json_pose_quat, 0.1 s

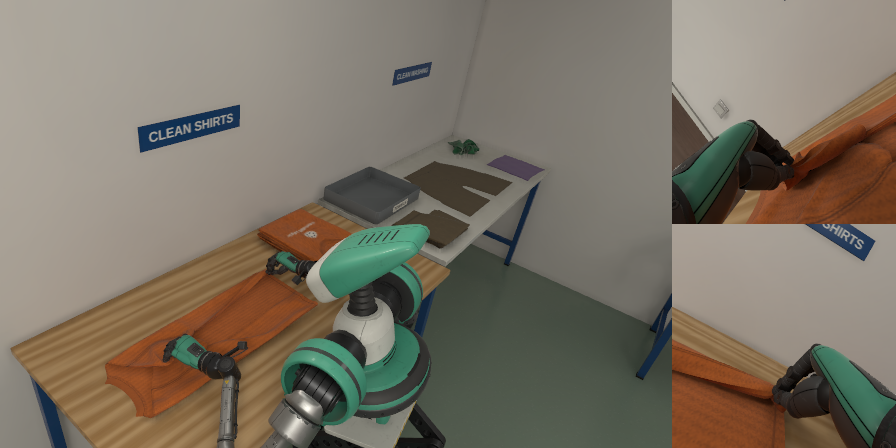R 583 -352 843, 66 8 -75, 75 -16 64, 0, tips 14 40 124, 21 45 124, 6 50 126, -12 47 122, -28 49 109. L 566 160 858, 70 1 -72, -72 1 -70, 0, tips 14 -41 125, 21 -54 127, 2 -50 127, -13 -47 122, -28 -49 109. Base. Camera -219 902 1964, 35 -79 -51, -88 -46 11
{"right": {"position": [0.583, -0.352, 0.843], "rotation": [0.202, 0.702, 0.617, 0.293], "gripper": 0.000, "thumb": [0.014, 0.040, 0.124], "index": [0.021, 0.045, 0.124], "middle": [0.006, 0.050, 0.126], "ring": [-0.012, 0.047, 0.122], "little": [-0.028, 0.049, 0.109]}, "left": {"position": [0.566, 0.160, 0.858], "rotation": [0.271, -0.654, 0.656, -0.261], "gripper": 0.000, "thumb": [0.014, -0.041, 0.125], "index": [0.021, -0.054, 0.127], "middle": [0.002, -0.050, 0.127], "ring": [-0.013, -0.047, 0.122], "little": [-0.028, -0.049, 0.109]}, "base": [0.000, 0.000, 0.000]}

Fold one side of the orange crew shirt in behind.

{"right": {"position": [0.579, -0.351, 0.845], "rotation": [0.197, 0.704, 0.617, 0.290], "thumb": [0.019, 0.072, 0.108], "index": [0.019, 0.031, 0.116], "middle": [0.005, 0.039, 0.121], "ring": [-0.012, 0.048, 0.122], "little": [-0.028, 0.050, 0.109]}, "left": {"position": [0.564, 0.161, 0.855], "gripper": 0.001, "thumb": [0.019, -0.075, 0.108], "index": [0.019, -0.033, 0.117], "middle": [0.005, -0.038, 0.120], "little": [-0.028, -0.050, 0.109]}}
